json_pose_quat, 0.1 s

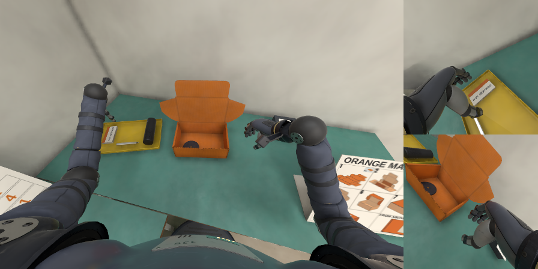R 456 -169 194, 7 3 -100, 91 40 7, 44, tips 15 17 125, 21 76 126, 4 77 125, -12 77 122, -27 79 109. L 569 539 142, 16 1 -99, 0 -100 -1, 80, tips 15 0 124, 21 -94 125, 4 -94 126, -13 -95 121, -28 -95 107. Base. Head 5 52. Camera 125 6 630, 62 5 -78, 8 -100 0
{"right": {"position": [0.456, -0.169, 0.194], "rotation": [0.019, 0.548, 0.836, 0.030], "gripper": 0.044, "thumb": [0.015, 0.017, 0.125], "index": [0.021, 0.076, 0.126], "middle": [0.004, 0.077, 0.125], "ring": [-0.012, 0.077, 0.122], "little": [-0.027, 0.079, 0.109]}, "left": {"position": [0.569, 0.539, 0.142], "rotation": [0.004, -0.997, 0.002, -0.078], "gripper": 0.080, "thumb": [0.015, 0.000, 0.124], "index": [0.021, -0.094, 0.125], "middle": [0.004, -0.094, 0.126], "ring": [-0.013, -0.095, 0.121], "little": [-0.028, -0.095, 0.107]}, "base": [0.000, 0.000, 0.000], "head": [0.080, 0.902]}

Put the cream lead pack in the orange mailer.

{"right": {"index": [0.021, 0.077, 0.126], "middle": [0.004, 0.077, 0.126], "ring": [-0.012, 0.077, 0.121]}, "left": {"position": [0.572, 0.565, 0.141], "rotation": [0.007, -0.993, -0.081, -0.082], "thumb": [0.015, 0.000, 0.125]}}
